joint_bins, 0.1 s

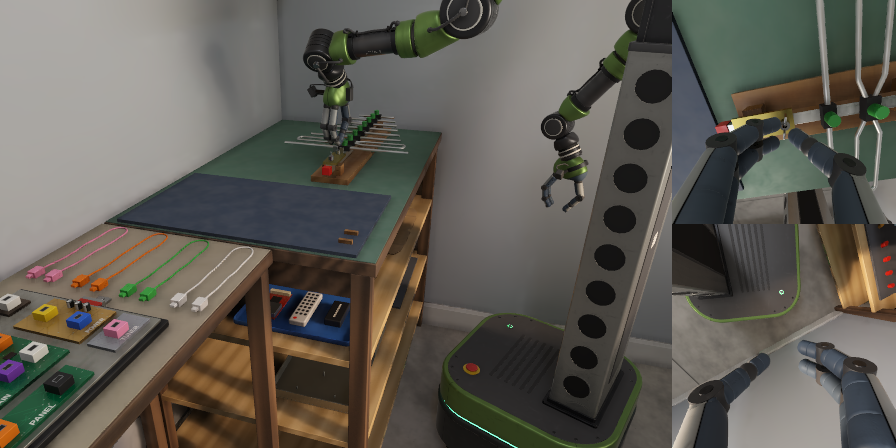R joints 0 -22 58 0 -69 0, 104 -221 673, 12 0 -99, 99 0 12, 30, tips 0 -24 146, 12 23 147, -12 23 147. L joints 15 15 66 40 -88 77, 541 276 898, 0 0 -100, 12 -99 0, 8, tips 0 13 146, 12 -12 147, -12 -11 147. Torso joints 824. Base. Camera -303 1271 1260, 59 -69 -42, -76 -65 0

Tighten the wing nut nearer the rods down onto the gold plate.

128 128 128 128 128 128 61 128 128 128 128 128 128 128 128 128 128 129 124 128 131 128 16 128 128 128 128 128 128 128 128 128 128 128 128 128
